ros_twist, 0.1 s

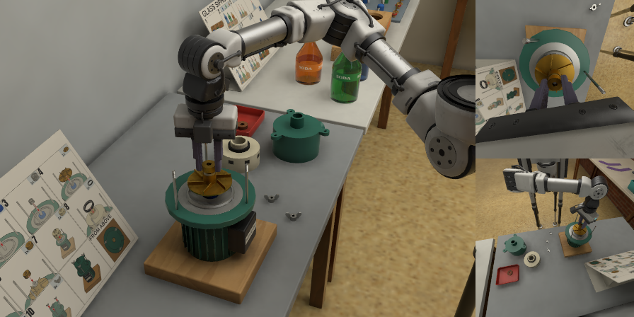R 684 142 244, 0 -1 -100, -96 -28 1, 26. Base. Camera 296 899 845, 33 -75 -57, -92 -39 -1

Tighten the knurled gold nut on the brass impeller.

twist: {linear: {x: 0.000, y: 0.000, z: 0.000}, angular: {x: -0.01, y: 0.00, z: -1.70}}
gripper: {position: 0.000}
cmd_vel: {linear: {x: 0.000, y: 0.000}, angular: {z: 0.00}}
